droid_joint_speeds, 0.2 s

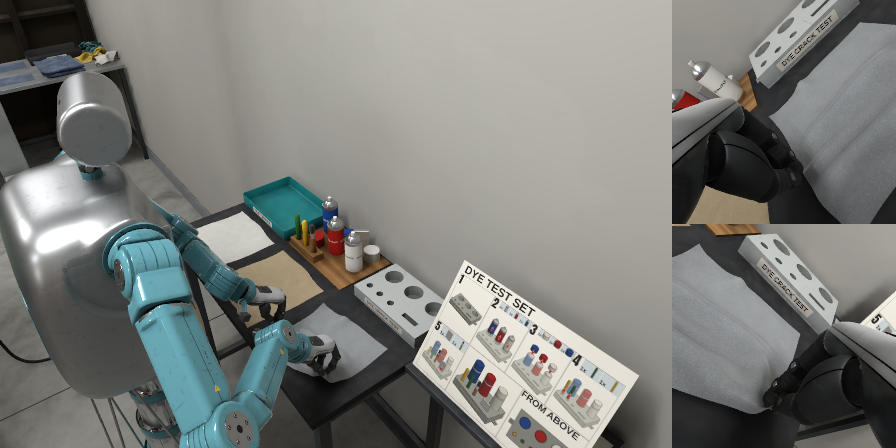R joints -14 59 -26 128 7 -55 57, 324 -295 61, 2 0 -100, 100 3 2, 0, tips 9 45 123, 21 44 124, 4 58 124. L joints 36 -2 -87 95 -5 -98 88, 320 -92 62, 2 0 -100, -100 -3 -2, 0, tips 15 -43 124, 22 -52 126, 4 -48 124. Torso joints 440. Base. Camera -84 -980 1038, 47 67 -57, 80 -59 -4

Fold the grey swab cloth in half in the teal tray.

[0.00, 0.01, 0.01, 0.01, 0.00, 0.00, 0.00, 1.00, 0.000, 0.000, 0.000, 0.000, 0.000, 0.000, 0.000, 0.000, 0.000, 0.00, 0.00, 0.00, 0.00, 0.00, 0.00, 0.00, 1.00, -0.004, 0.005, 0.000, 0.003, -0.006, 0.002, -0.002, -0.005, 0.002, 0.000, 0.000, 0.000, 0.00]
